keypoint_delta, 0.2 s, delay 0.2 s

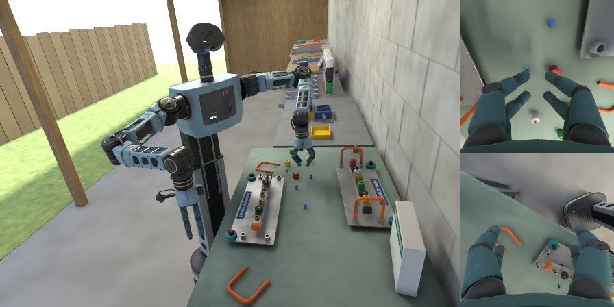R -194 576 748, 1 100 0, -26 0 97, 112, tips 18 -65 131, 19 65 131, -19 65 131, -19 -65 131. L 274 671 1236, 4 100 -1, -95 4 32, 21, tips 19 19 131, 19 -19 131, -19 -19 131, -19 18 131. Base. Camera 1607, -5 43 90, 99 12 0

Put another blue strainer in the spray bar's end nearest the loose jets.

R500500500500500500500500500t500501500i500499500m500500500r500500500 L538521519483498492496501510t500500500i500499500m500499500r500501500 B500500500
